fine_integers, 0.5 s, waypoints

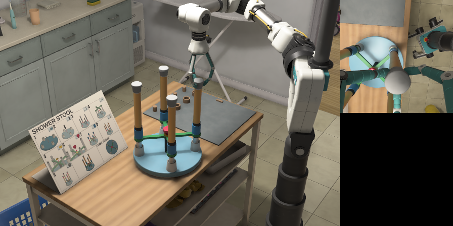R 419 -182 381, -3 5 -100, -55 83 6, 30, tips 0 -19 196, 18 11 197, -19 13 197. Base. Camera 316 1627 1383, 10 -84 -54, -99 -12 0
41930,-18217,38136,9037,-29958,-863,2985,0,-1927,19597,1830,1106,19740,-1927,1313,19720,0,0,0

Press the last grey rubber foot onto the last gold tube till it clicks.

41956,-18362,38573,9048,-29970,-774,4157,0,1648,18108,-2880,-1687,17052,2790,-1599,17112,3,-40,-1
